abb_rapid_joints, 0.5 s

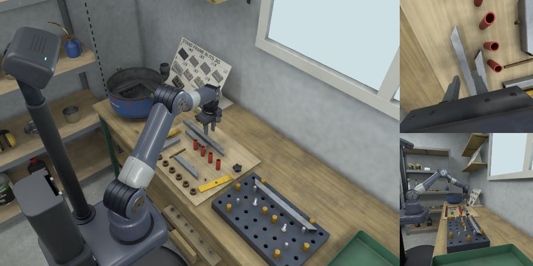R joints -20 58 55 0 67 -69, 614 205 98, 0 0 -100, -100 0 0, 33. Torso joints 463. Base. Camera -157 -660 1169, 46 56 -68, 78 -63 1
MoveAbsJ [-20.4,57.5,55.1,-0.2,67.4,-69.4], vmax, fine, tool0;
g_MoveTo 32.6;
Set_torso [463.5];
Set_base [0.0,0.0,0.0];

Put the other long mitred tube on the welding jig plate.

MoveAbsJ [-24.1,62.3,49.8,0.1,67.7,-65.9], vmax, fine, tool0;
Set_base [0.0,-0.1,0.0];
